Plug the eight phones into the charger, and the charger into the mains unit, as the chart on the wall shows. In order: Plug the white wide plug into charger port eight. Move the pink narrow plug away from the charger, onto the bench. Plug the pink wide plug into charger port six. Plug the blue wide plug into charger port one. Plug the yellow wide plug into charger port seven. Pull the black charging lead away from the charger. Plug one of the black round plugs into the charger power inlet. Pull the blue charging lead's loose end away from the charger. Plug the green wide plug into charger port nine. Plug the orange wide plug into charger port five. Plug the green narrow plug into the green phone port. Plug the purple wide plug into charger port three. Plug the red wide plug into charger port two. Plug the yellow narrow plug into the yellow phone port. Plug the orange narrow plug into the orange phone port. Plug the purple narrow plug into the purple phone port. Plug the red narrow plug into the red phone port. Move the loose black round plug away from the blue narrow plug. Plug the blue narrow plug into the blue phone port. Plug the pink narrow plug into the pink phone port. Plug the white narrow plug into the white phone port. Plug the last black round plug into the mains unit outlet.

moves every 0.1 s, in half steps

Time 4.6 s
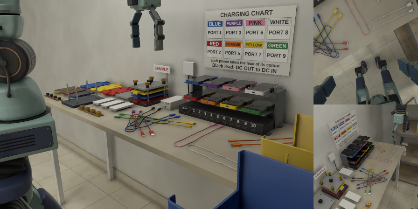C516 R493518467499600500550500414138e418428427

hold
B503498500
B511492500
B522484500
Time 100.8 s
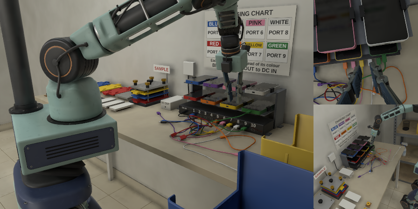C516 R573568502517595525578502438022e529478407

R409504572500464500500e505504537
R416520568498464499500e510514542
R418526567500466500500e512518547
R418530567499470502500e511520549
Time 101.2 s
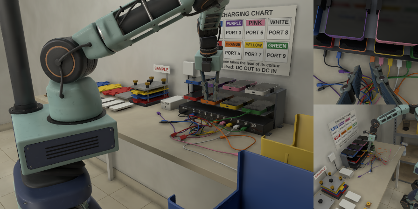C516 R551571519510595528593501464022e530479416

R417530564500470500500e509520550
R417530564500470500500e506520555
R420528563500470500500e505522559
R422528564500470500500e501524562
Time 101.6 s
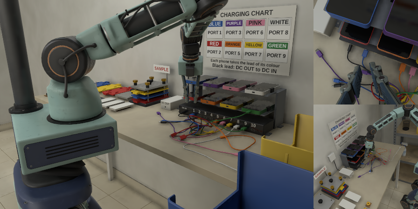C516 R533577533504596529599501486022e532484429

R417530564500470500500e500530565
R420528563500470500500
R419530565500470500500
R420530563500470500500
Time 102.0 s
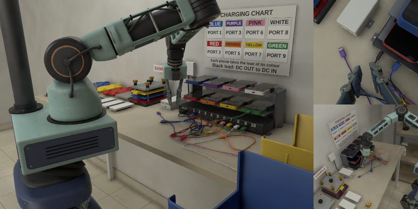C516 R515584547497596529600501509022e530490445

R423526560503472499500e487534564
R438520547503478499500
R457514533500484500500
R476508520500490500500
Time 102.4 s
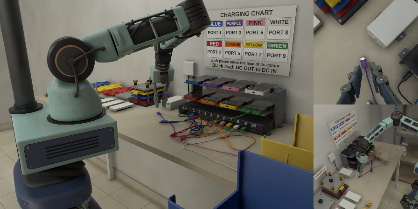C516 R501588558492596528596500527022e527496457

R490504507
hold
hold
hold
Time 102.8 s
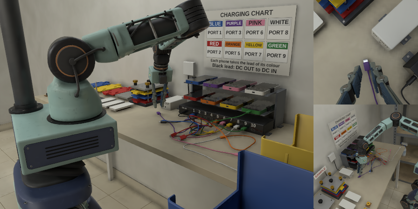C516 R500589559492596528596500528022e527496458

R502512501500502500500
R501524503500504500500
R499530502502504501500
R500530500502504501500
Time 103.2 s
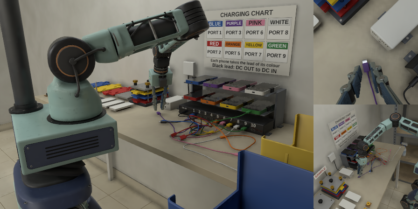C516 R500593559492596528597500526022e527498459

R500528500500502500500e503520503
R499522502500500500478
R500512500500500500500
hold
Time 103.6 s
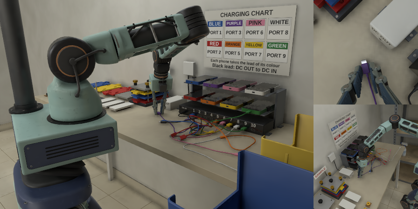C516 R500598559492596528597501525016e527501460

R500502500
hold
hold
R500498500
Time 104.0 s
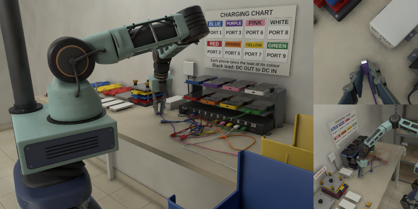C516 R500598559492596528597500525015e527501460

R500484500
R505468498500502500500
R523456482500514500500
R546454466500528500500
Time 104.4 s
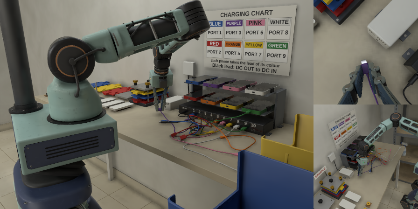C516 R502592558494596529598500521015e527496457

R563462451499544502500e510456448
R577474440497558501500e507456444
R589484432497566501500e503454444
R596492426500570500500e499456447
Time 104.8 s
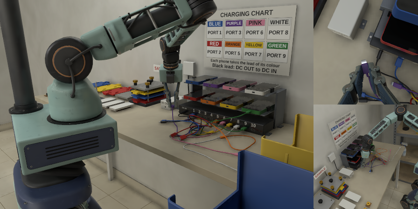C516 R519586545505596528598501479015e529486445

R593504427500568500500e498464455
R589518428498564499500e499478467
R572530440498554499500e503494479
R557538455500540500500
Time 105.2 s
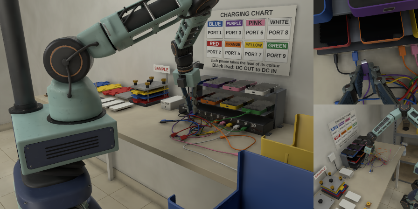C516 R538589530518596523577501437015e529481436

R536534472500522500500
R516524488498508499500
R513518501
R514510513
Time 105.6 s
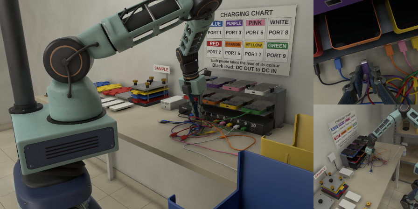C516 R544595527520596520570500429015e530484437

hold
hold
R500500500
hold
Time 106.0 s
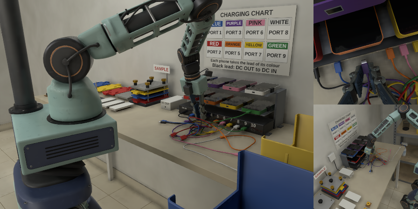C516 R545595528520596520570500429015e530484438

hold
hold
hold
hold
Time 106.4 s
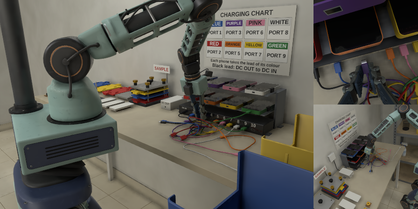C516 R545595528520596520570500429015e530484437

R505498504
R508498508
R507500510
R507500510
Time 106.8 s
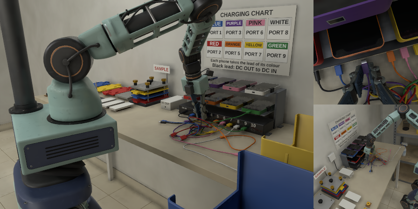C516 R546595529520596520570500429015e530485438

R509500508
R511500509501500498500
R515500515
R518500519
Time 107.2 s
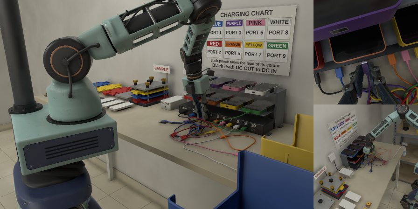C516 R547595530520596519570500429015e530486440

R517500516
hold
R506500507
R503500503
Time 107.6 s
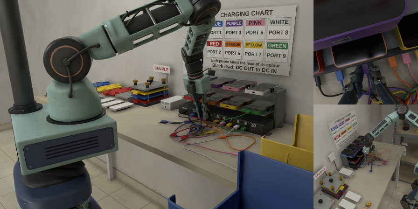C516 R548595531520596519570500429015e530487440

R500500500e501500492
R498500499
hold
R498500499
hold
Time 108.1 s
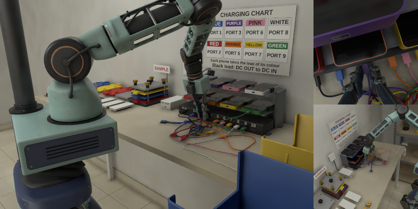C516 R548595531521596520570500429015e531486440

hold
R498500499500500500510
R498500499500500500507
hold
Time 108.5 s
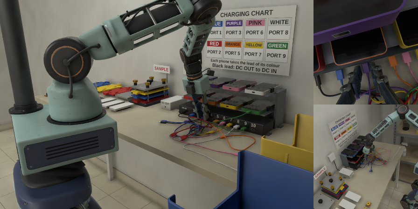C516 R548595531521596520570500429022e530486439

hold
R497490497
R492474492
R481462483500496500500
